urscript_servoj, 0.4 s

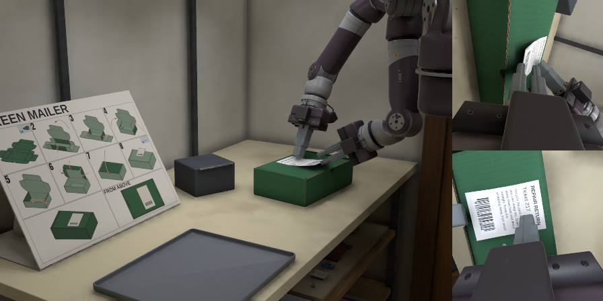R joints -8 55 42 51 48 39 -123, 515 -23 87, 0 47 -88, 100 2 1, 0. L joints -49 56 44 95 45 -70 102, 417 7 98, 87 2 -50, 50 0 87, 10. Torso joints 872. Base. Camera -277 1191 455, 63 -74 -24, -76 -65 0
servoj([-0.1332, 0.9544, 0.7318, 0.8855, 0.8329, 0.6839, -2.1491]) # right
rq_move(255) # right
servoj([-0.8514, 0.9855, 0.7614, 1.6524, 0.7852, -1.2223, 1.7727]) # left
rq_move(228) # left
set_torso([0.872])
set_base([0.000, 0.000, 0.0000])

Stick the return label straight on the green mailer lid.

servoj([-0.1709, 0.9338, 0.7540, 0.8651, 0.7182, 0.6444, -2.0172]) # right
servoj([-0.5981, 0.8813, 0.8655, 1.8529, 0.5332, -1.4326, 1.8240]) # left
rq_move(146) # left
set_torso([0.876])
set_base([0.000, 0.000, 0.0003])
